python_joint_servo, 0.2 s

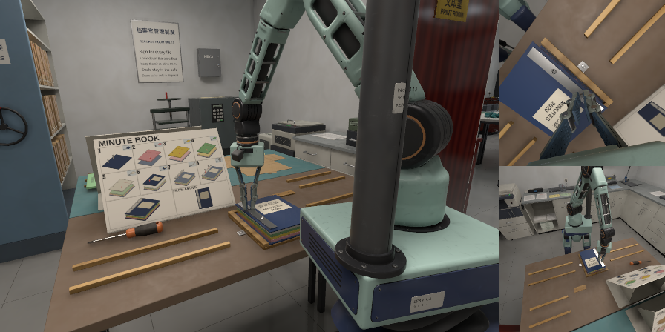R joints -35 30 -8 116 9 34 36, 409 207 72, -1 1 -100, 27 96 1, 9. Torso joints 404. Base. Camera -381 355 411, 95 -18 -27, -20 -98 -3
arm.servo_j([-0.607, 0.528, -0.140, 2.027, 0.153, 0.602, 0.633])
arm.gripper.move(0.009)
torso.move(0.404)
base.move(0.000, 0.000, 0.000)

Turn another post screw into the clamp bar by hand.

arm.servo_j([-0.718, 0.537, -0.269, 2.031, 0.250, 0.606, 1.033])
arm.gripper.move(0.000)
